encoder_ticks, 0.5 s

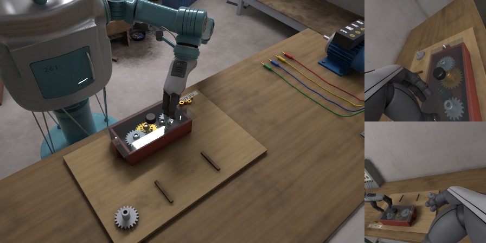R joints 99 63 -20 117 -69 91 -92, 436 -205 294, -12 82 -56, 98 0 -21, 96, tips 15 -12 123, 21 106 124, 4 106 125. L joints 96 40 -49 95 82 -87 1, 606 175 95, 0 1 -100, -66 75 1, 33, tips 15 -23 124, 24 -71 125, 6 -71 125. Torso joints 127. Camera 1074 -132 655, -55 39 -74, 56 83 3
3175,2760,1816,3377,1263,3079,998,96,15,-12,123,21,106,124,4,106,125,3141,2508,1492,3131,2979,1059,2054,33,15,-23,124,24,-71,125,6,-71,125,127

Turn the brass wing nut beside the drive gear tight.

3177,2759,1815,3377,1263,3080,999,96,15,-12,123,21,106,124,4,106,125,3132,2537,1496,3174,2963,1060,2113,34,15,-22,124,24,-71,125,6,-71,126,127
